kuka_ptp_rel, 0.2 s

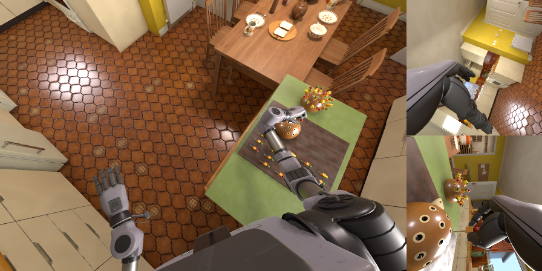R joints 0 27 76 -47 -91 51, 317 -637 143, -59 -57 -57, 49 -82 31, 1, tips 15 36 123, 22 59 124, 5 45 63, -12 43 55, -28 40 51. L joints -49 23 130 -83 -24 71, 331 315 261, 68 42 -61, -73 29 -62, 96, tips 15 12 123, 26 -105 124, 5 -106 125, -16 -106 122, -40 -102 103. Torso joints 636. Base. Camera 209 -18 840, 29 -11 -95, -35 -94 0

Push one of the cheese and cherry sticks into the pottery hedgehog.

R: PTP_REL {A1 -0.11, A2 -0.01, A3 -0.44, A4 0.21, A5 0.94, A6 0.72}
R: GRIP(0.0)
L: PTP_REL {A1 0.03, A2 0.03, A3 0.00, A4 0.06, A5 -0.02, A6 -0.04}
